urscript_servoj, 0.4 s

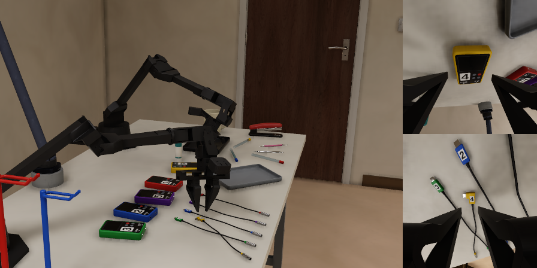R joints 37 57 34 -14 96 88, 538 -173 41, 5 -26 -96, 79 60 -12, 25. L joints 21 40 67 23 97 -152, 447 235 60, -50 -23 -83, 19 -97 15, 66. Camera 744 -1435 611, -16 95 -27, 98 17 2
servoj([0.6433, 0.9952, 0.5887, -0.2431, 1.6754, 1.5400]) # right
rq_move(160) # right
servoj([0.3677, 0.6989, 1.1759, 0.4083, 1.6917, -2.6616]) # left
rq_move(0) # left

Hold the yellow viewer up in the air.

servoj([0.6359, 1.0370, 0.5400, -0.2322, 1.6972, 1.5212]) # right
rq_move(171) # right
servoj([0.3676, 0.7390, 1.1807, 0.4154, 1.6613, -2.6810]) # left
